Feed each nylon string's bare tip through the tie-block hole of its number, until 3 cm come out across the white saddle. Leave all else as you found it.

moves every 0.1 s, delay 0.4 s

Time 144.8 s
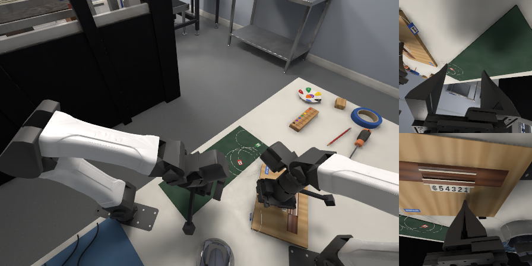C550 R560656307481598501497500400000 L510642313543579544414521546075

hold
hold
hold
hold
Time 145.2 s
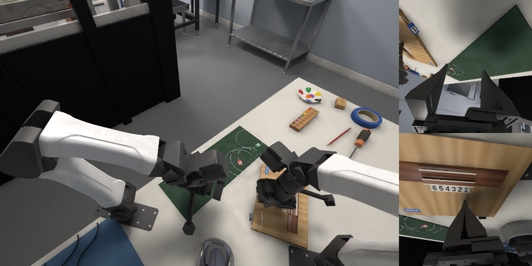C550 R560656307481598501497500400000 L510642313543579544414521546075

R501502498499499500500
R502503497498499499500
hold
hold
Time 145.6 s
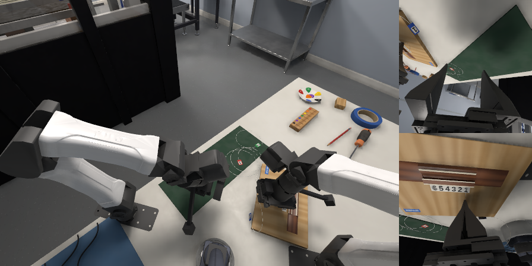C550 R560656307481598501497500400000 L510642313543579544414521546075

R502502497
hold
hold
R503501497498497499500
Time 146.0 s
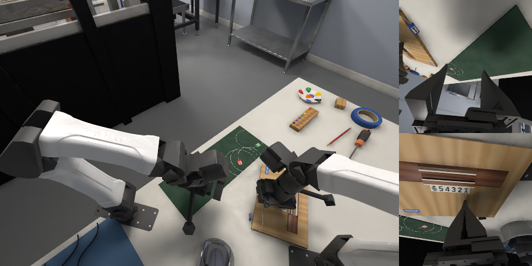C550 R560656307481598500497500400000 L510642313543579544414521546075

R504500497498495499500
R505500496498494498500
R504500495498493498500
hold
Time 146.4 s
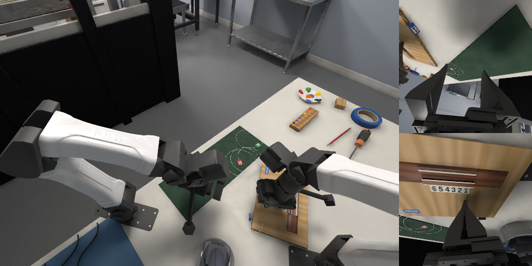C550 R560656307482598500497500400000 L510642313543579544414521546075

hold
hold
hold
R504501498500502499500
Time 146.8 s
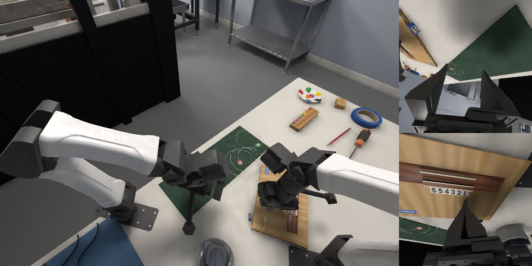C550 R562656305484599497505498400000 L510642313543579544414521546075

R508500498500505498500
R509500497500507498500
R509500498500507498500
R508501497501506499500
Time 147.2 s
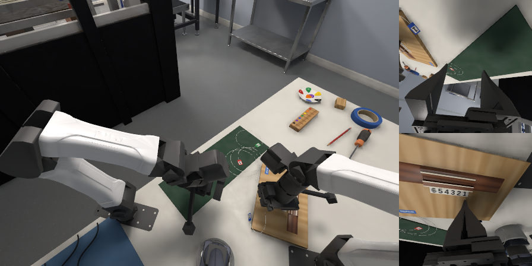C550 R562656305484599497505498400000 L510642313543579544414521546075

R507501497501504499500
R506500498500503499500
R504500499
hold
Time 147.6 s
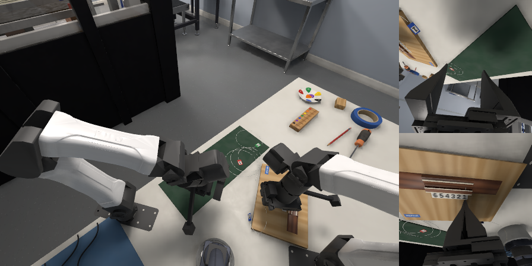C550 R565656305486599498498498400000 L510642313543579544414521546075

hold
hold
R502500499500501499510
hold
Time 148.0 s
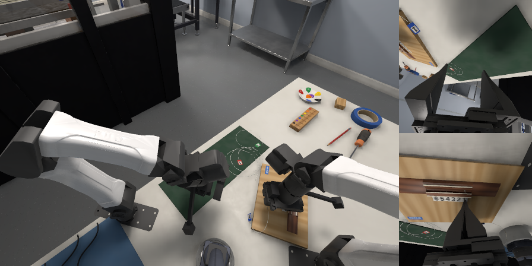C550 R566656305486599499495499400000 L510642313543579544414521546075

hold
hold
R501498499499501498500
R500494500499502494500
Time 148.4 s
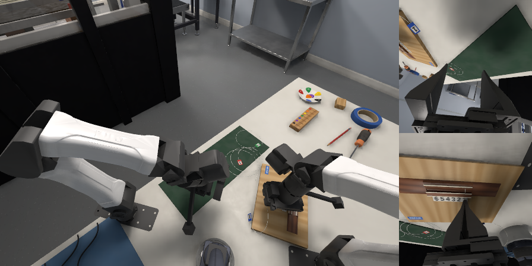C550 R566656305486599499495499400009 L510643313543579544414521546075

R500491501498504490500
R501489501498506486500
R504490500497507484500
R506492500497508483500
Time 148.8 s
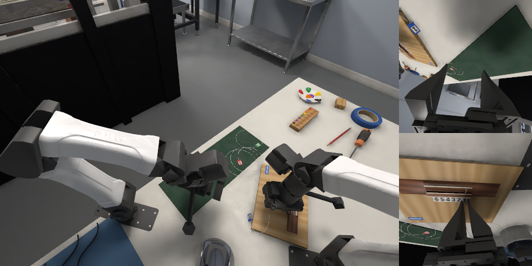C550 R566656304488599499495498400010 L510643313543579544414521546075

R507494500497508482500
R508496499497507482500
R508498499497507482500
R508499499498508482500
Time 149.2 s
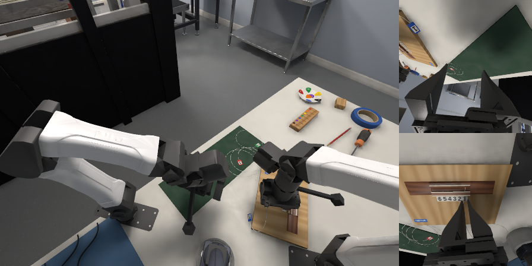C550 R567653304506600495486496401010 L510643313543579544414521546075

R507501499498507483500
R508503499498506485500
R507503499498505488500
hold
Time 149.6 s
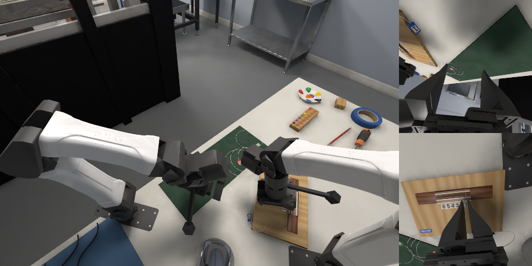C550 R571652304529595489475497403010 L510643313543579544414521546075

hold
hold
hold
R501502498500499499500
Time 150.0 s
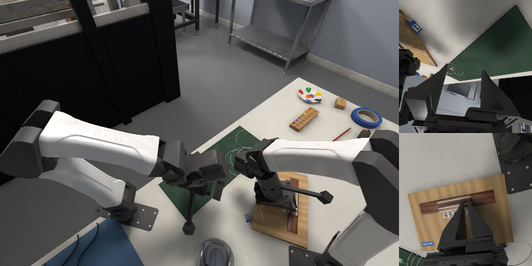C550 R574653303545588484468499405010 L510643313543579544414521546075

R501505496499499498500
R502506496
R502506497
R501505498
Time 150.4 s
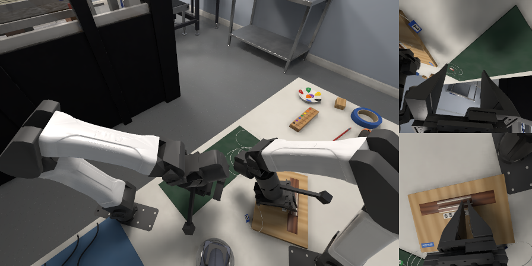C550 R574653303545588484468499405010 L510643313543579544414521546075

R501505499
hold
R501503499500500499503
R500503499500500499503
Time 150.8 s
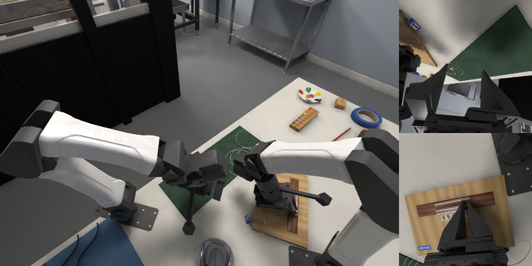C550 R574655302546587484468499405010 L510643313543579544414521546075

R500503500500500500495
hold
hold
hold
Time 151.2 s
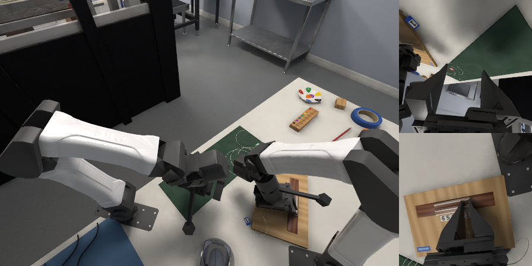C550 R574655302546587483468499405013 L510643313543579544414521546075

hold
hold
R500503500500500500497
hold
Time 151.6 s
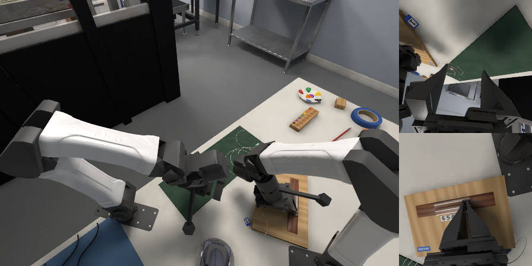C550 R574655302546587484468499405006 L510643313543579544414521546075

hold
hold
R500499498500499501500
R500496497
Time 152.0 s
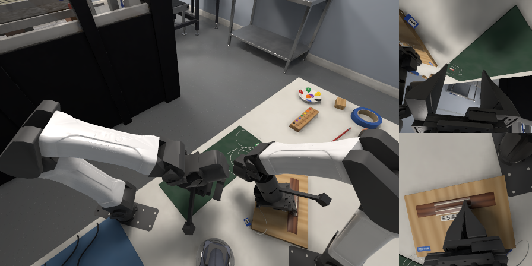C550 R574655302546587484468499405000 L510643312543579544414521546075

R499493498500499502500
R498492500
hold
R497496502
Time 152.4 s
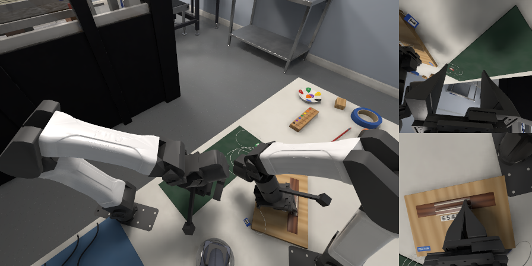C550 R574655302546587484469499405000 L510643312543579544414521546075

R498497501501500502500
hold
hold
hold
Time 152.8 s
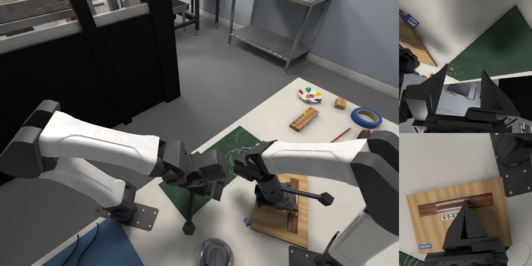C550 R574653301546587484469499405000 L510643312543579544414521546075

hold
hold
R499500500502500507510
R500501499504500514500
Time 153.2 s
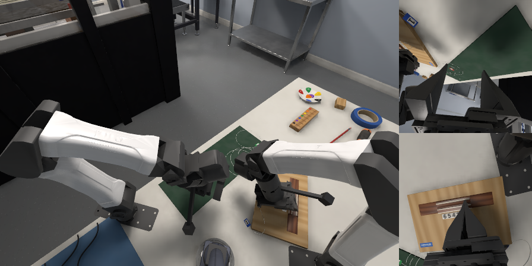C550 R574652302545588485469499405000 L510643312543579544414521546075

R500502499506500519500
R500502499506500519500
R499502500506500519500
R499502500506500518500
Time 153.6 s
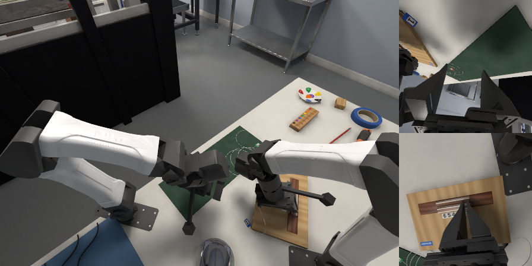C550 R574653302540590486469499405010 L510643312543579544414521546075

R499501500507500518500
R499501500507499518500
R499501500506499519500
R499501500506500519500
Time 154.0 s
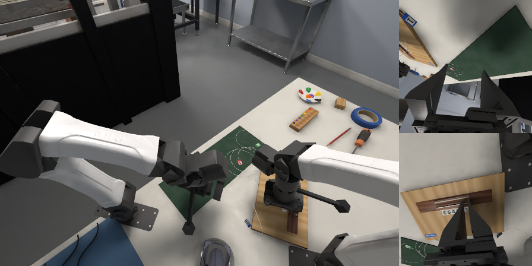C550 R573653302516599494469499405010 L510643312543579544414521546075

R499502500506500518500
R498502500506500518500
R498502500506499519500
R498501500507500519500
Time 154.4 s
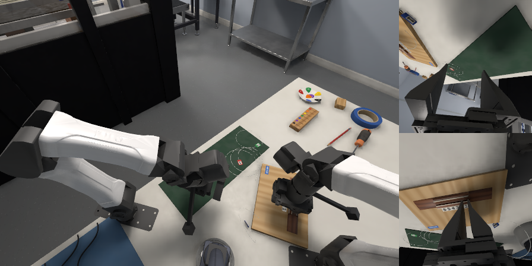C550 R573653302491600502469499405010 L510643312543579544414521546075

R498501499506500519500
R498502498505500518500
R498503498505500518500
R497503497504500518500
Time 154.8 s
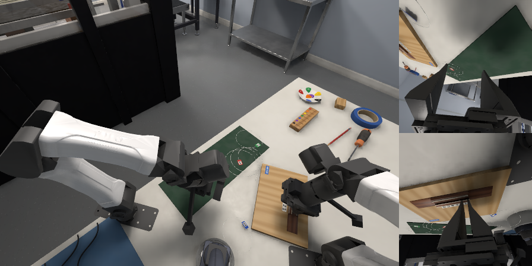C550 R572653302467594510469499405010 L510643312543579544414521546075

R498502498503500512500
R498501498501500506500
hold
hold
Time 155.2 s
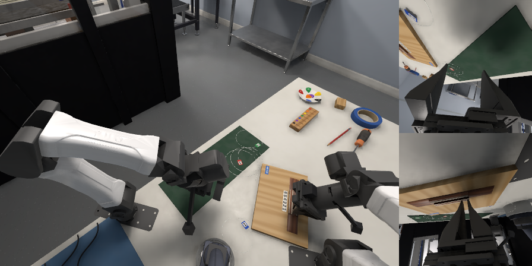C550 R572654302446582517468499405010 L510643312543579544414521546075

R496494498499499497500 L490500499499502502500
R490488500499498493500 L479500498499503504500
R481485501498496488500 L468499497498504506500
R471487501497495486500 L461498497497504508500
